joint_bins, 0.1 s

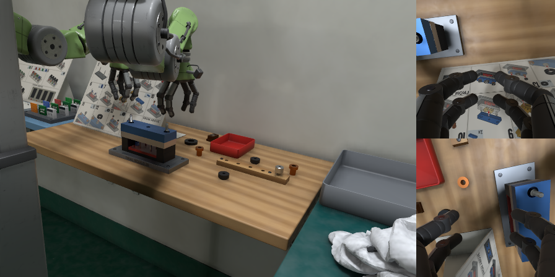R joints -26 -11 73 49 124 143 -21, 482 -5 151, -1 0 -100, -99 17 1, 69, tips 19 -43 146, 18 42 147, -18 43 147, -18 -43 146. L joints 2 -26 82 57 60 -148 -40, 474 217 159, -1 0 -100, 13 99 0, 22, tips 18 19 147, 18 -19 147, -18 -18 147, -18 19 147. Torso joints 761. Base. Camera -313 -577 388, 82 47 -32, 52 -85 7

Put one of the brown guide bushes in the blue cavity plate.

128 134 124 125 129 127 129 140 128 128 128 128 128 128 128 128 128 128 128 128 129 134 124 124 128 129 126 46 128 128 128 128 128 128 128 128 128 128 128 128 128 127 127 128
